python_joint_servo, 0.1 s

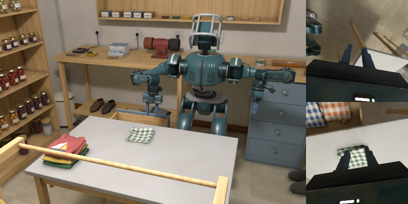R joints 84 36 -69 82 76 -104 41, 553 -218 899, 11 -4 -99, -4 100 -5, 41. L joints 97 81 -80 119 93 -89 -42, 409 350 923, 26 -8 -96, 95 19 24, 29. Torso joints 263. Base. Camera 1990 285 1661, -86 -30 -41, -32 95 -2
right.servo_j([1.471, 0.627, -1.196, 1.437, 1.332, -1.820, 0.707])
right.gripper.move(0.041)
left.servo_j([1.685, 1.421, -1.402, 2.074, 1.623, -1.548, -0.730])
left.gripper.move(0.029)
torso.move(0.263)
base.move(0.000, 0.000, 0.000)

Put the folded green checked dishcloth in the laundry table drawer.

right.servo_j([1.489, 0.516, -1.228, 1.236, 1.262, -1.768, 0.599])
left.servo_j([1.684, 1.421, -1.402, 2.073, 1.624, -1.547, -0.731])
